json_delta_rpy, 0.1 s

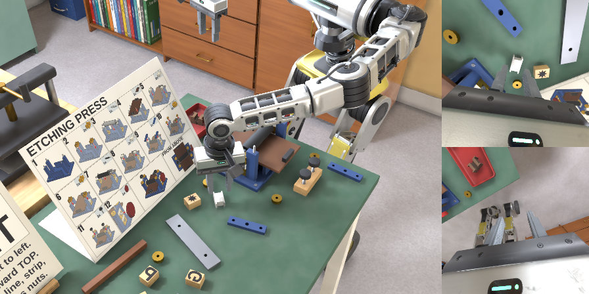R 304 -235 1042, 0 0 -100, 0 -100 0, 48. L 590 141 893, -1 0 -100, 87 -49 0, 33. Base. Camera 1111 743 1761, -48 -55 -68, -75 66 0

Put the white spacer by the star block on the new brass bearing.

{"left": {"position": {"x": 0.3, "y": -0.2, "z": -2.5}}}
